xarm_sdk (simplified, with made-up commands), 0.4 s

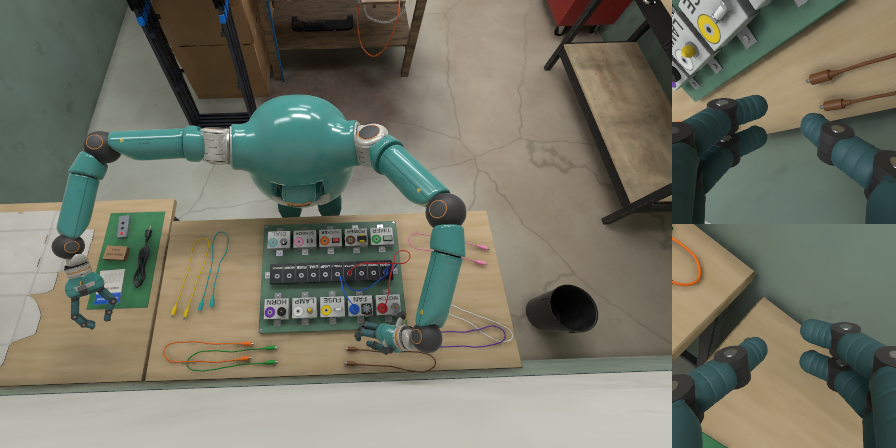R 525 -601 967, 80 15 -58, 47 -77 44, 21, tips 0 -20 146, 12 19 147, -12 18 146. L 608 193 957, -3 -54 -84, 61 66 -44, 22, tips 0 20 145, 12 -19 147, -12 -19 147. Base. Camera 644 110 1951, -38 1 -93, 3 100 -1
right.set_servo_cartesian([525.4, -601.3, 967.1, 142.8, -43.0, 58.8])
right.set_gripper_position(142)
right.move_thumb(0.0, -19.9, 145.6)
right.move_index(11.5, 18.8, 146.7)
right.move_middle(-11.5, 17.9, 146.1)
left.set_servo_cartesian([607.5, 193.2, 957.1, -152.3, 17.9, 146.6])
left.set_gripper_position(145)
left.move_thumb(0.0, 19.9, 145.5)
left.move_index(11.5, -18.8, 146.7)
left.move_middle(-11.5, -18.8, 146.7)
base.move(0.0, 0.0, 0.0)

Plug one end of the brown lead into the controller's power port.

right.set_servo_cartesian([525.4, -601.1, 967.3, 142.8, -43.0, 58.8])
right.set_gripper_position(143)
right.move_thumb(0.0, -19.9, 145.5)
right.move_index(11.5, 18.9, 146.7)
left.set_servo_cartesian([618.9, 189.3, 937.8, -141.3, 1.9, 177.4])
left.set_gripper_position(148)
left.move_thumb(0.0, 19.1, 145.5)
left.move_index(11.5, -19.2, 147.0)
left.move_middle(-11.5, -18.9, 146.7)
